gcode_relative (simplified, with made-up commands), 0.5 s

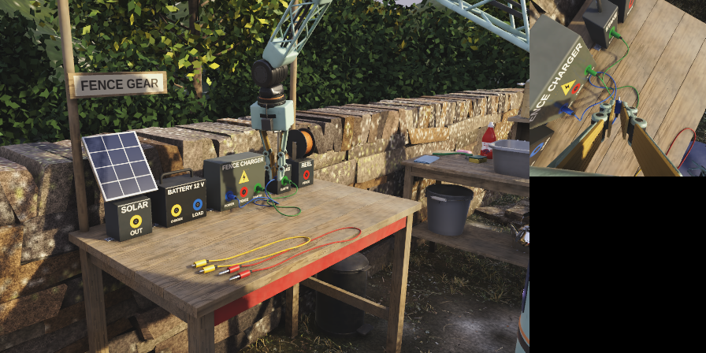R 963 -177 142, 7 -18 -98, -92 -39 1, 14. Base. Camera -50 941 514, 67 -70 -25, -72 -69 1

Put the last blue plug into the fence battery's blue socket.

G91 G1 X18.6 Y125.4 Z-22.9 A0.1 B0.3 C37.5 S0.0
